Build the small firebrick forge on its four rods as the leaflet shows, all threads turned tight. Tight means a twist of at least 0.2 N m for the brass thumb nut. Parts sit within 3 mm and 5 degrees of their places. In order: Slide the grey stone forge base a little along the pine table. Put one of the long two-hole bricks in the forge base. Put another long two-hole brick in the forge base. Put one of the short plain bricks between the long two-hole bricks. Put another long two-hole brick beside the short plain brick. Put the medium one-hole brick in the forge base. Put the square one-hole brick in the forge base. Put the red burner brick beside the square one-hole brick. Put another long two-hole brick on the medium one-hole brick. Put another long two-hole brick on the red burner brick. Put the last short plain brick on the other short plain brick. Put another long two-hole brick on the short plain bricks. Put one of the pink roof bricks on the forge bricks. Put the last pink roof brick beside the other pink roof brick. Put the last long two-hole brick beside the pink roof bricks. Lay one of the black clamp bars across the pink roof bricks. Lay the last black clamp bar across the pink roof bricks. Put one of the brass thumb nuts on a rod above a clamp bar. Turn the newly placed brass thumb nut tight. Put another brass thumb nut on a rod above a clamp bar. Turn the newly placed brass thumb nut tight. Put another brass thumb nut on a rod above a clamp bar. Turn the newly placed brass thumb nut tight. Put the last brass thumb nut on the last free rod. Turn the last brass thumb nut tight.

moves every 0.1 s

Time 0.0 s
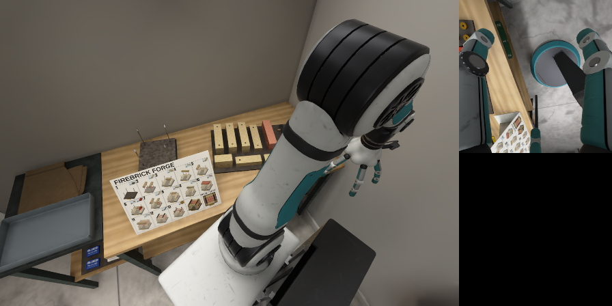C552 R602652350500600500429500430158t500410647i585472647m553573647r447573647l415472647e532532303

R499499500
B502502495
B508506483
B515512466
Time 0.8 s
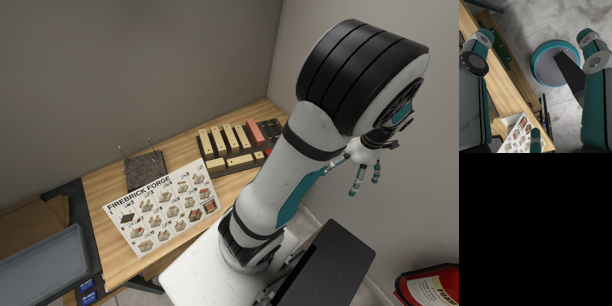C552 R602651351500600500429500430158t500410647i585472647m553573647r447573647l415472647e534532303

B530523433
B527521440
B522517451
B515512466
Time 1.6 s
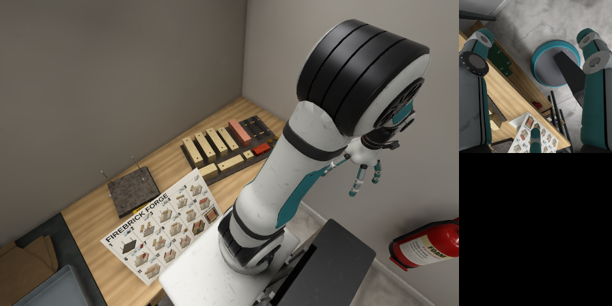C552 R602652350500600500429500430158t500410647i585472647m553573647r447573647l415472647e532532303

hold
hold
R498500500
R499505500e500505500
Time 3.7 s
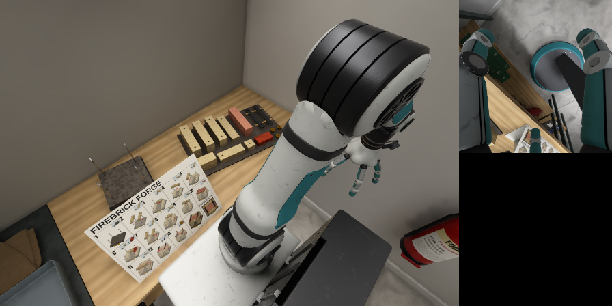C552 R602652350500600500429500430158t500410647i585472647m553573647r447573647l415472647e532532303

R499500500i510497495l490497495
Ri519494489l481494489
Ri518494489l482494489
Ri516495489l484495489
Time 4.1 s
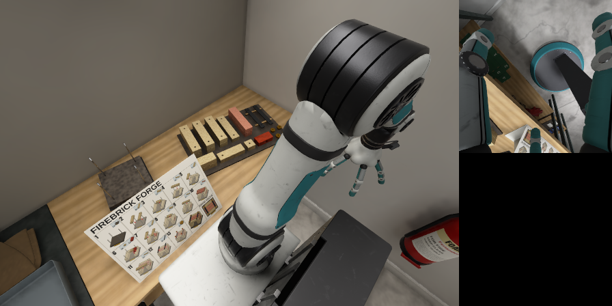C552 R602652350500600500429500430158t500410647i601467638m553573647r447573647l399467638e532532303

Ri512496491l488496491
hold
hold
Rt500496498m499499500r501499500
Rt500476484m499498499r501498499
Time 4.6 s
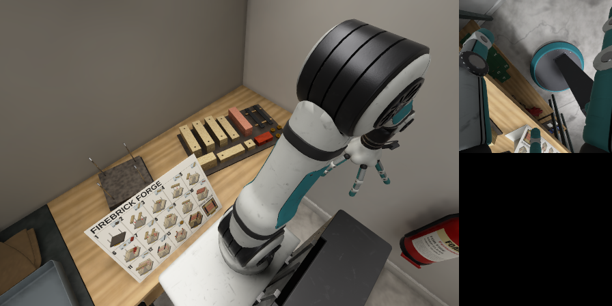C552 R602652350500600500429500430158t500409646i613463629m553572647r447572647l387463629e532532303

Rt500474483
Rt500478484m498497500r502497500
Rm496495501r504495501
Rm496495501r504495501
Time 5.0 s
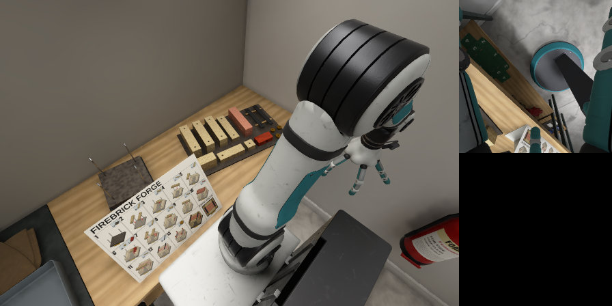C552 R602652350500600500429500430158t500383629i613463629m551570646r449570646l387463629e532532303

Rm496495500r504495500
Rm497495500r503495500
Rm497495500r503495500
Rm497496500r503496500
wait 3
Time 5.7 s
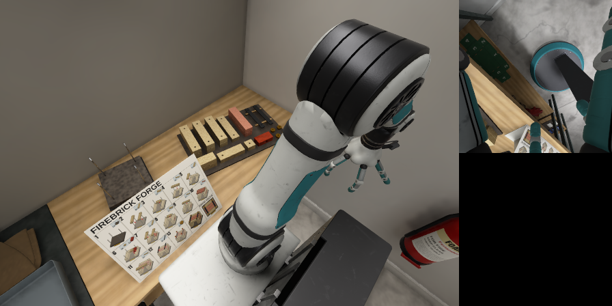C552 R602652350500600500429500430158t500381627i613463629m544560647r456560647l387463629e532532303

R487500508500491500500
R473500516500481500500
R460499524500474500500
R454499527500469500500
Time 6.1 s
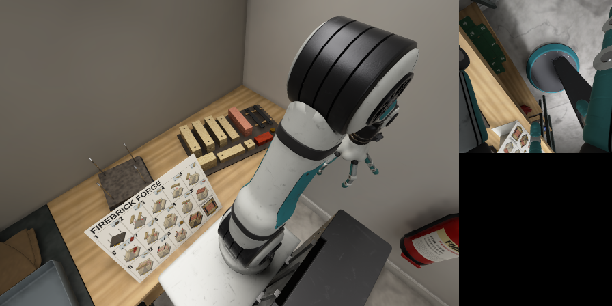C552 R592652356500600500447500415158t500381627i613463629m544560647r456560647l387463629e528531303

R452499529500467500500
R452500529500466500500
R452500530501466501500
R452500530501466501500
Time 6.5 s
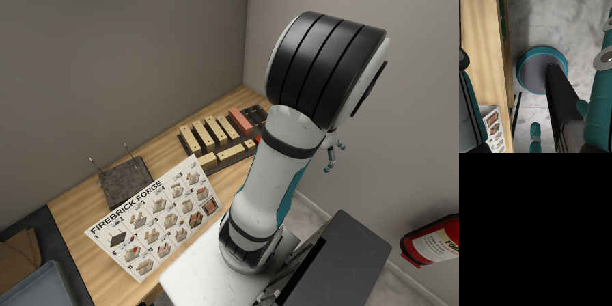C552 R575652367501600499488500401158t500381627i613463629m544560647r456560647l387463629e522530304

R452499529500467501500
R451499529500467501500
R452500530500467501500
R452500529501466501500
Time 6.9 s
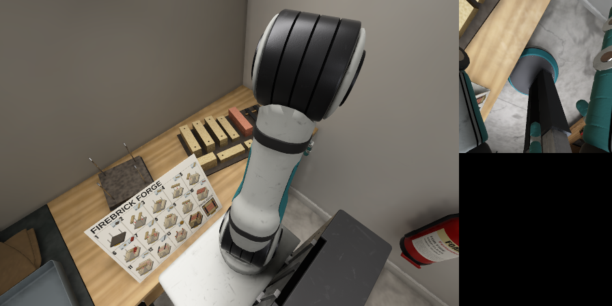C552 R552652381500600499542499409158t500381627i613463629m544560647r456560647l387463629e518530307

R451500528501466501500
R451500527500467501500
R450501526500467501500
R449501524501467501500
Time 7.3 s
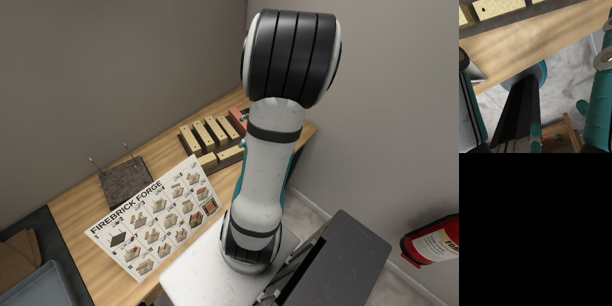C552 R531652393500600499581499441158t500381627i613463629m544560647r456560647l387463629e514531312

R448501521501468501500
R448501520500468501500
R448502518500468501500
R447502516500469501500
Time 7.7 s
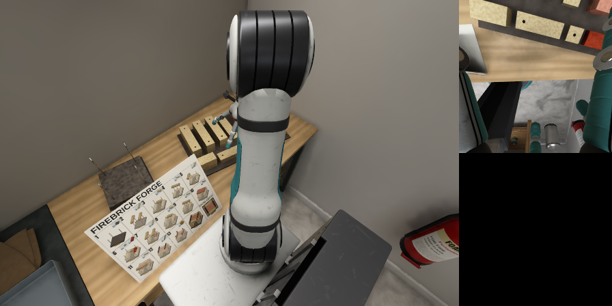C552 R509653402501600499599499485158t500381627i613463629m544560647r456560647l387463629e509533318

R446502513501470501500
R446502511501470501500
R446502509500470501500
R446503507500471501500
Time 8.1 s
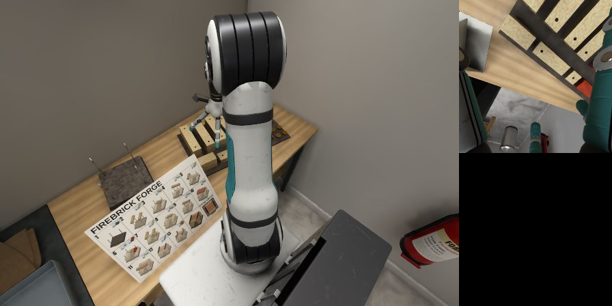C552 R485654407501600500595500530158t500381627i613463629m544560647r456560647l387463629e502536324

R445503504500472501500
R445503502500473501500
R445503500500473501500
R446504498500474501500
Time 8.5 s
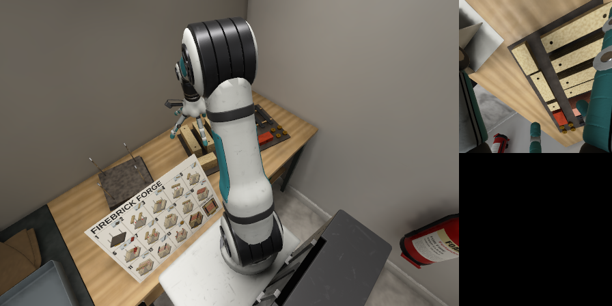C552 R461656409501600499575500566158t500381627i613463629m544560647r456560647l387463629e493539328

R446504496500475501500
R446504494500476501500
R446504492500476501500
R446504491500477501500
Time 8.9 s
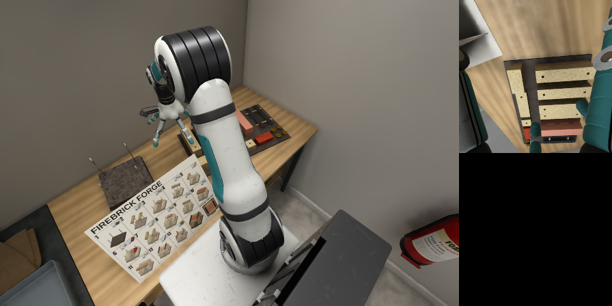C552 R438658406501600499546500589158t500381627i613463629m544560647r456560647l387463629e483544331

R447505489500478501500
R447505488499479501500
R447505488499479501500
R447505488500479501500
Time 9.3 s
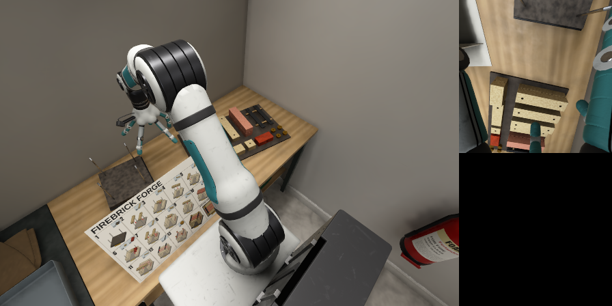C552 R415660402501600498515502599158t500381627i613463629m544560647r456560647l387463629e472551333

R447505487500479501500
R447505487500478501500
R448505487500478501500
R448505488500479501500
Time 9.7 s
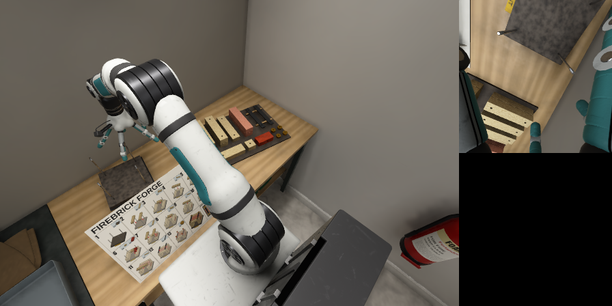C552 R391663396501600498483502598158t500381627i613463629m544560647r456560647l387463629e460560334

R448506488500479500500
R449509488500480500500
R454518489500482501500
R462527491499484501500
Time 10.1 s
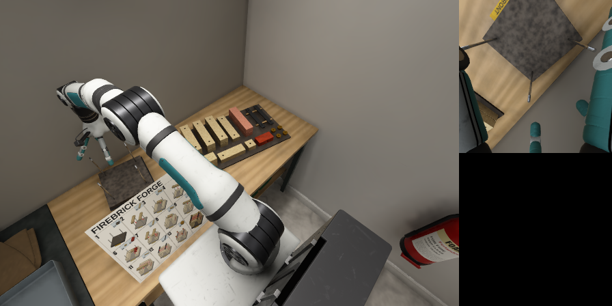C552 R372666392502600499458502591158t500381627i613463629m544560647r456560647l387463629e447576334

R474536494500488501500
R484541496500493501500
R493537498500497501500
R499530499
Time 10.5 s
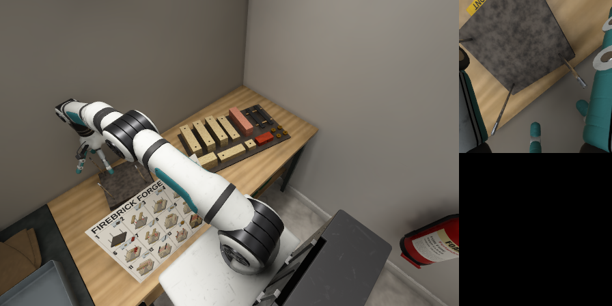C552 R361684390502600498444503583158t500381627i613463629m544560647r456560647l387463629e441592335

R502516500
R502505500
hold
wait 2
R502498500
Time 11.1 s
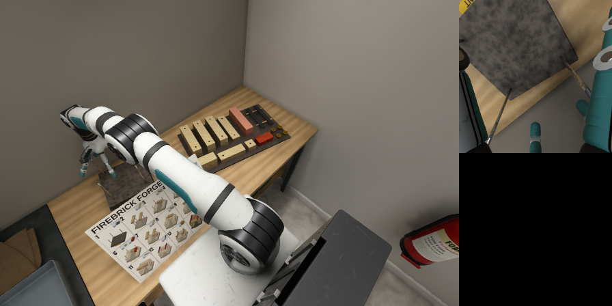C552 R361689390501600498444502583158t500381627i613463629m544560647r456560647l387463629e440594336

R503497500
R504497500
hold
R502499500
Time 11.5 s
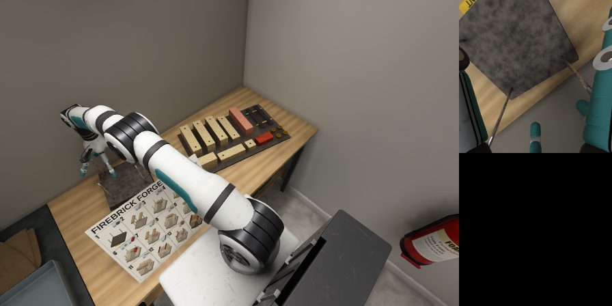C552 R361688390501600498444502583158t500381627i613463629m544560647r456560647l387463629e440593336

hold
hold
R503508500
R504520500
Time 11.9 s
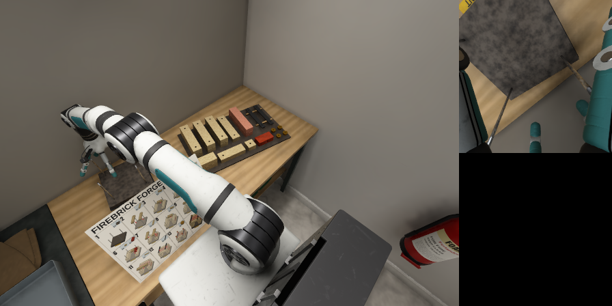C552 R361689390501600498444502583158t500381627i613463629m544560647r456560647l387463629e440593336

R505531500
R504535500
R503536500
R502535500
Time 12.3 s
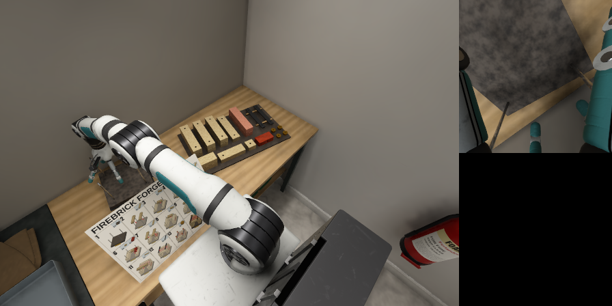C552 R362704390502600498444503583158t500381627i613463629m544560647r456560647l387463629e439602337

R502530500
R502523500
R503514497
R505508493
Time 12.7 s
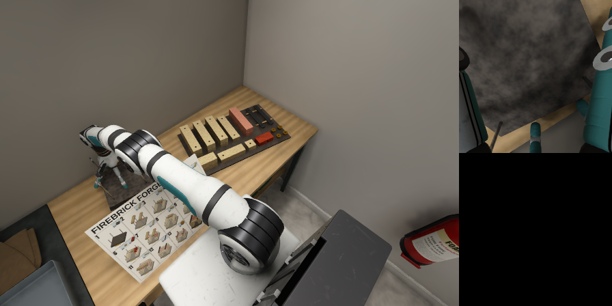C552 R363715390502600498444502583158t500381627i613463629m544560647r456560647l387463629e438609338

R506502489500497500500
R506499488500495500500
R507499486500493500500m500497500r501498500
R507499484500493500500m502489500r503494500
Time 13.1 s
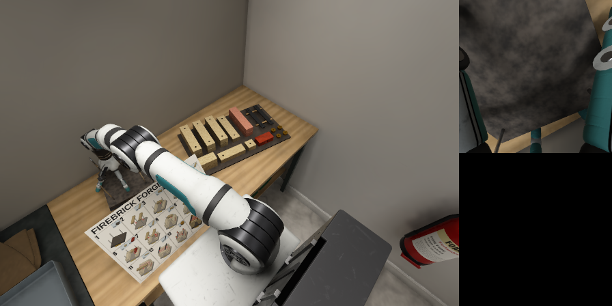C552 R364716386501600499441502580158t500381627i613463629m541567646r455564646l387463629e438604336

R508499481500493500500m503482502r505488501
R509498480499492500500m499477504r507482503
R510498478499491500500m499476504r506480503
R511498479499491500500
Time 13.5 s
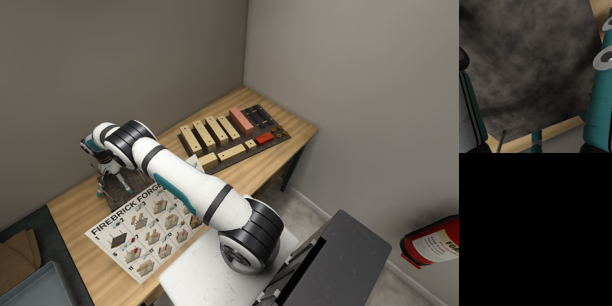C552 R367716380501600499433501574158t500381627i613463629m540574644r453568645l387463629e439597333

R510498482
R508499488500496499500
hold
hold
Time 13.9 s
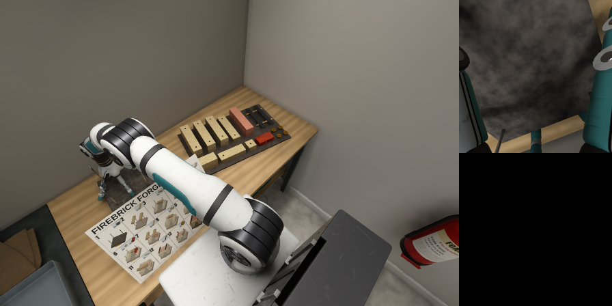C552 R368716378502600499430502571158t500381627i613463629m540571645r454566645l387463629e439595332

R508499491499497500500
R510499488499495500500
R511499486499494500500
R512499485500494500500
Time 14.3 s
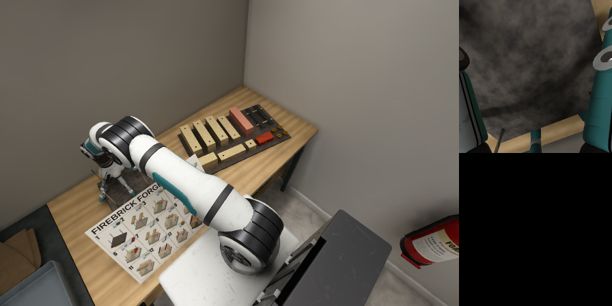C552 R369716376501600499427501568158t500381627i613463629m540572645r454565646l387463629e439593332

R510499487500495499500
hold
R507499493499498500500
hold
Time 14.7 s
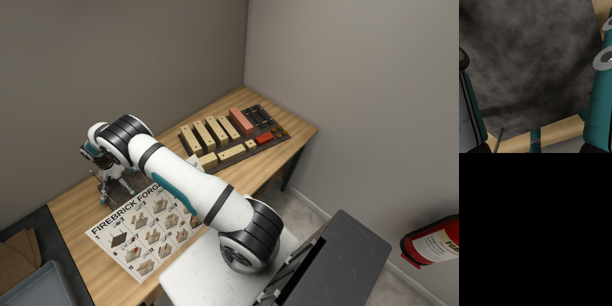C552 R370716374501600499425502566158t500381627i613463629m540571645r454563646l387463629e439591331

hold
R500498502t500520514m505493501r501499500
R495495509t500534519m505494501
R494484510t500534516r500502500
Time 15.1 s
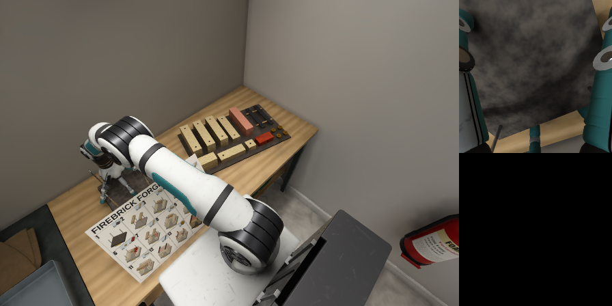C552 R369716376502600499424502565154t500398639i613463629m544564646r456560646l387463629e438593332

R495471508t500524507
R498458505t500515502
R500449502t500510501
R503445503t500508500
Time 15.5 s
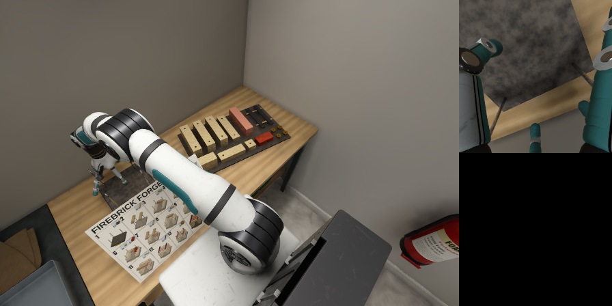C552 R367699378501600499424502565137t500424646i613463629m546563647r455562646l387463629e441585332

R507447507500499500500t500508500
R516455518500498500500t500507500
R524466529500497500500t500506500
R531483538500496500500t500505500
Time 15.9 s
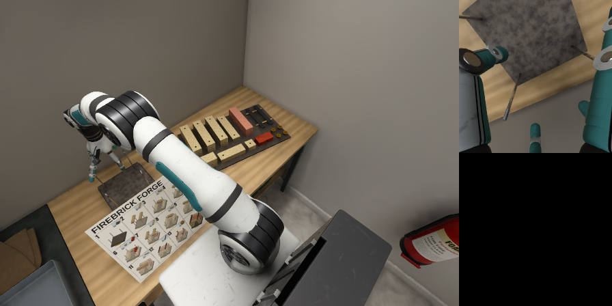C552 R373681386501600499422501563131t500433646i613463629m546563647r455562646l387463629e447574333

R534496541500495500500t500504500
R535504542500495500500t500504500
R535506542500495500500t500503500
R536507541500494500500t500503500
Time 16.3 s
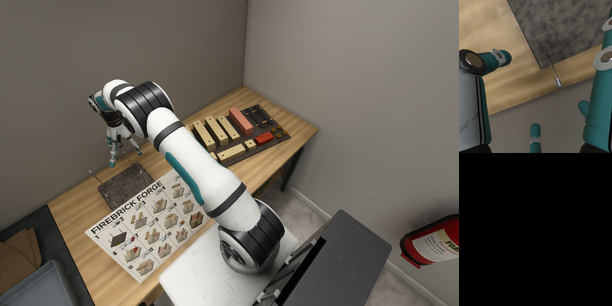C552 R387681403501600499418501557128t500438646i613463629m546563647r455562646l387463629e453574341

R538507539500492500500
R540507537501490500500t500502500
R542507535501488500500t500502500
R544506532501486500500
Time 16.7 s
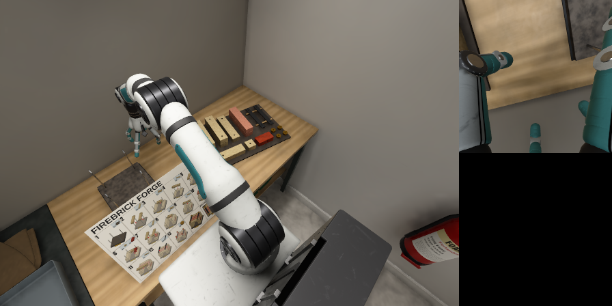C552 R403685419501600499410501544126t500441646i613463629m546563647r455562646l387463629e460577348

R546507529500484500500
R548507527500481500500t500501500
R549507524500479500500
R550506521501477501500t500501500
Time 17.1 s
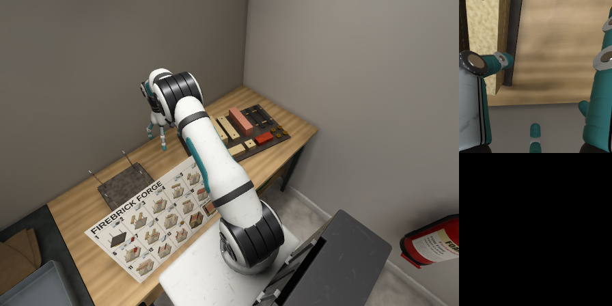C552 R420688430501600499402501522126t500442646i613463629m546563647r455562646l387463629e469577355

R551506519501475501500t500494500r501499500
R552507517500474500500t500499500i499500501m495492501r506492501l501500501
R551507516500474500500t500491500i500500499m499499500r501499500l500500499
R551507516500474500500t500497500m498497500r502497500
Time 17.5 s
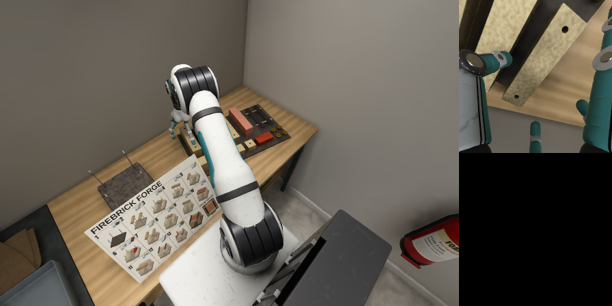C552 R445691439500600500402500480121t500438647i612463630m543559647r458558647l388463630e479575359

R549507515500475500500t500501500i501500499m498497500r502497500l499500499
R539510512500480500500t500507500m495493500r505493500
R526511507501487499500t500507500m494491500r506492500
R512507503501494499500t500505500m493491500r507491500
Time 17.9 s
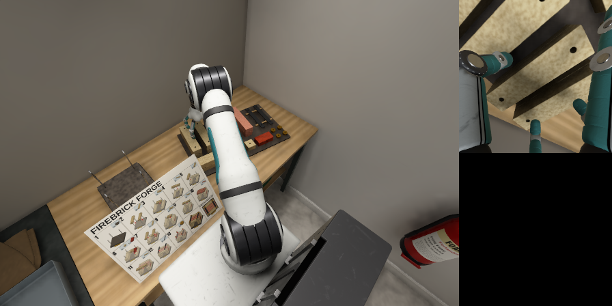C552 R461696444500600500412500453111t500441647i611464631m539554647r462553647l389464631e486577363

Rm493491500r507491500
R500499499500500500500t500502500m493491500r507490500
Rt500503500m493491500r507490500
Rt500506500m493491500r507490500
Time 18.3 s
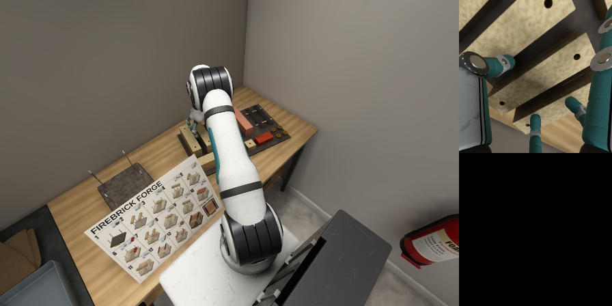C552 R462697445500600500413500451091t500444647i611464631m531543647r470542647l389464631e487578363

Rt500509500m493490500r507490500
Rt500511500m493490500r506491500
Rt500511500m497495500r503496500
Rt500510500m497496500r503497500
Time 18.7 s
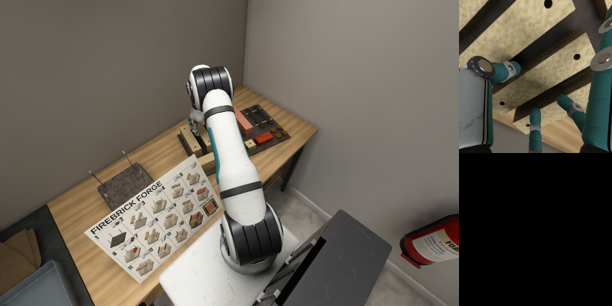C552 R462697445500600500413500451066t500456647i611464631m524533647r477532647l389464631e487578363

Rt500505500m498497500
Rt500505499m496495499r503496499
Rt500515494i499500501m491487495r509487495l501500501
Rt500502500i502499498m499498500r501499500l498499498
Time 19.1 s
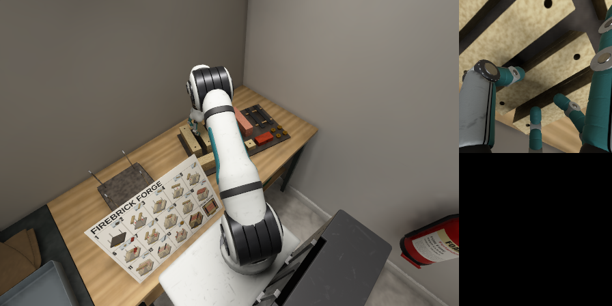C552 R462697445500600500413500451051t500466645i611464631m520527646r481527646l389464631e487578363

Rt500497502m502503501r498503501
hold
R500499498i501500499l499500499
R499499498t500499500
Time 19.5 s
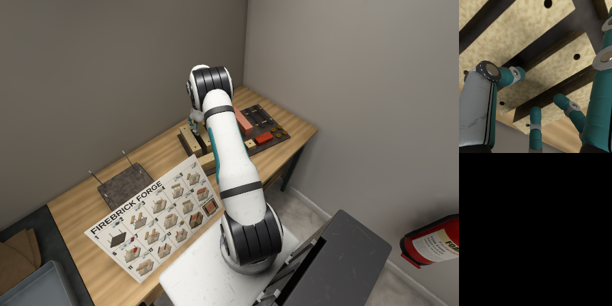C552 R462697444500600500413500451057t500463647i613463629m521529647r479529646l387463629e487578363

hold
hold
Ri502499498l498499498
R501500499
R501507499
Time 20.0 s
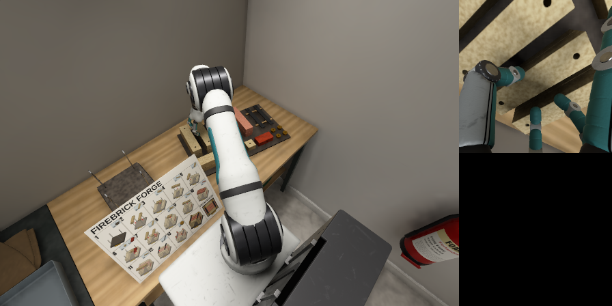C552 R462697444500600500413500451057t500463647i613463629m522530647r479530647l387463629e487578363

R500516499i501500499l499500499
R500520499
R500518499
R500510499
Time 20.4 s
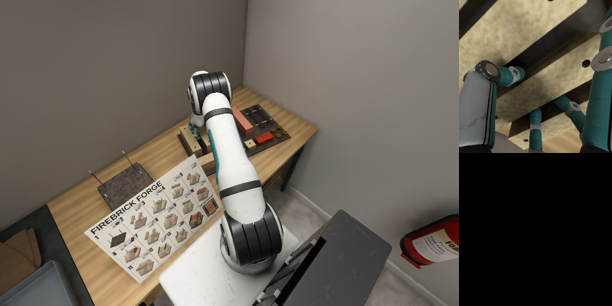C552 R462705444500600500413500451057t500463647i611464630m522530647r479530647l389464630e486582365

R500502499
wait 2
Rt500502500m499499500r501499500
Rt500505500m497496500r503496500
Rt500505500
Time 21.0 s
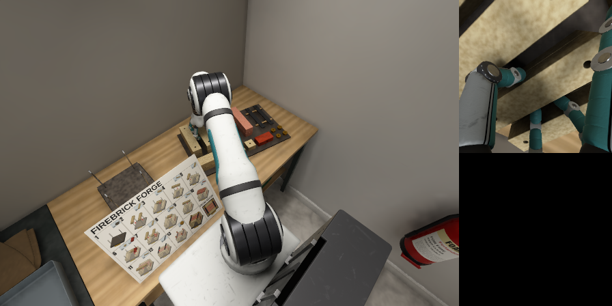C552 R461705444500600500413500451053t500466647i611464631m520528647r480528647l389464631e486583365

Rt500502500m497496500r503496500
Rt500505498m498496498r502496498
Rt500518491i499500501m491487493r509487493l501500501
Rt500530483i496501503m485479487r515479487l504501503
Rt500533480i493502506m483476485r516476485l507502506
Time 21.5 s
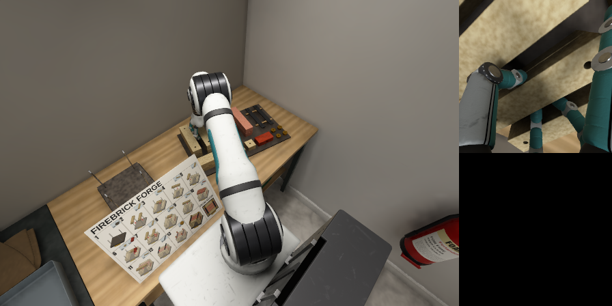C552 R461706444500600500413500451047t500468645i609465633m518526646r483526646l391465633e486583365

Rt500532482i493502505m485476486l507502505
Ri494502505l506502505
Rt500530483i494502505l506502505
Ri494502504r514475486l506502504
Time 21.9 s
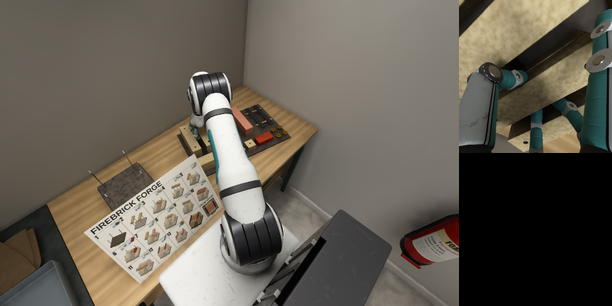C552 R461705444500600500413500451047t500469645i603466638m517526646r483526646l397466638e486583365

Ri496501503m486475486l504502503
hold
Ri496502502l505503503
Ri498502501l504502503
hold
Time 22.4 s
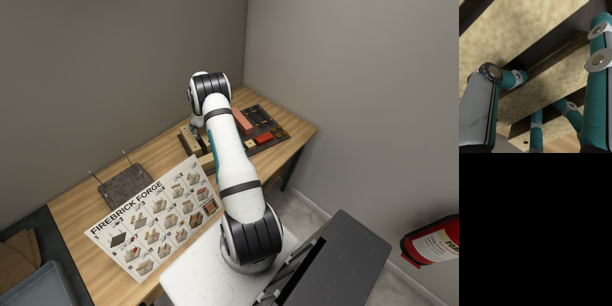C552 R461705444500600500413500451047t500469645i599466640m517526646r483526646l400466639e486583365

Ri495503503m487475486l505503503
Ri494503504r513474486l503502502
hold
Ri494504504m487474485r513474485l504503503
Ri512497491l489497492
Ri514496489l486496489
